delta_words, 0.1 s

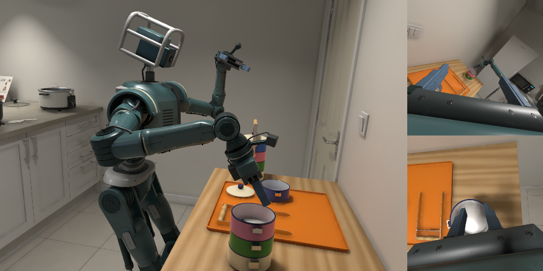R 169 333 729, 51 86 -1, -2 0 -100, 37. L 150 12 1432, 25 13 -96, -89 -37 -28, 110. Base. Camera 544, 1 24 97, 100 -5 0

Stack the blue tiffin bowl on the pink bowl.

R right 18 down 1 away 49 cw 1 L right 0 B500500500
